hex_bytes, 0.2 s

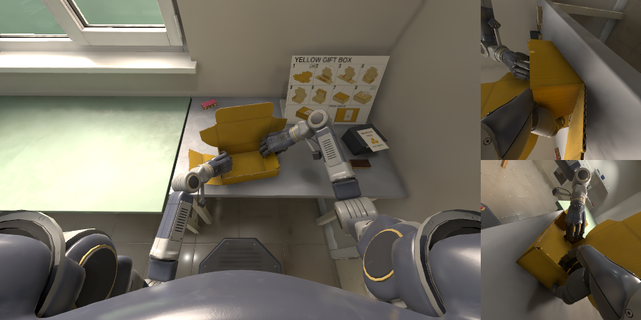R 128 598 400, -15 97 19, -97 -11 -22, 31, tips 15 26 123, 21 72 125, 4 70 125, -13 68 121, -27 71 110. L -80 623 378, -13 65 75, -98 1 -18, 0, tips 9 -41 122, 17 -54 126, 4 -53 125, -12 -51 122, -27 -51 109. Base. Head 0 58. Camera 645, 0 85 53, 100 0 0

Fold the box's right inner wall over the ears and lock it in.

8077E6815914811807BA380380C7FE8008008008007F37FE8007E98007FF7F2800800800800800800800FFF800800800800800800800800800800800800800800800800800800800800
